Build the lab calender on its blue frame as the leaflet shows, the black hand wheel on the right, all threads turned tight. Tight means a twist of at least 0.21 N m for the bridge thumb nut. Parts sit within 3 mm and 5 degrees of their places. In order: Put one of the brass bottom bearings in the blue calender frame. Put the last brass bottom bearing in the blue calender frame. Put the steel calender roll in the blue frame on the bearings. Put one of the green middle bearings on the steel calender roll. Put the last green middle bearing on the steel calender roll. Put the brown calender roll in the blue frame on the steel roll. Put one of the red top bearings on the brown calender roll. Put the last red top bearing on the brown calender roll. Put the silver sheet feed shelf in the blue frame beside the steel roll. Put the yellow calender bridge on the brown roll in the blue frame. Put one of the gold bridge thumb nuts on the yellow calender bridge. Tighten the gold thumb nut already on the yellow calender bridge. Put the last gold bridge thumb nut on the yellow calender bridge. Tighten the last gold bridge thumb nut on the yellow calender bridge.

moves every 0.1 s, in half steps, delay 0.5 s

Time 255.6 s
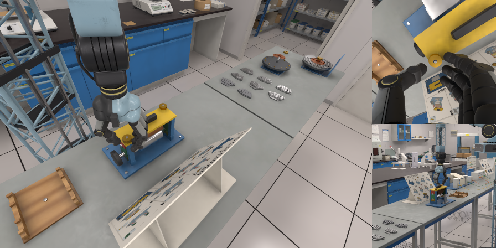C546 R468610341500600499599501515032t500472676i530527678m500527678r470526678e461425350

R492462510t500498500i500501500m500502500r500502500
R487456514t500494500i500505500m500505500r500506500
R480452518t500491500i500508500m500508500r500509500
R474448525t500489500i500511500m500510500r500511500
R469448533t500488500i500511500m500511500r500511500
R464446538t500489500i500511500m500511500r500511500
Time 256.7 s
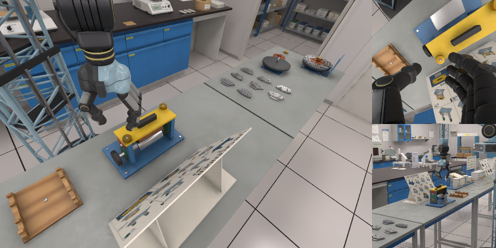C546 R462591348500600499599500515058t500459676i530540678m500540678r470540678e454409358

R484482517
R488488511
R493494506
hold
hold
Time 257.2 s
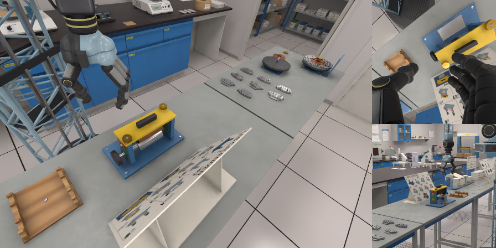C546 R453581357500600499599500515069t500453676i530545678m500545678r470545678e446397364

hold
hold
hold
hold
hold
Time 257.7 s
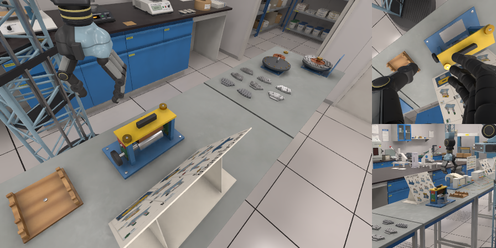C546 R451578359500600499599500515069t500453676i530545678m500545678r470545678e443394366

hold
hold
hold
hold
hold
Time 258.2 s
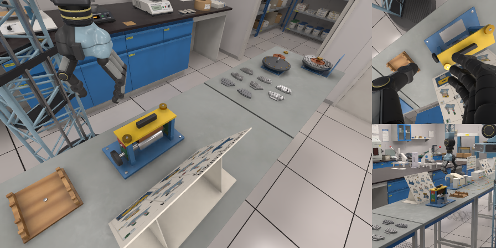C546 R451579359500600499599501515069t500453676i530545678m500545678r470545678e444394367

done
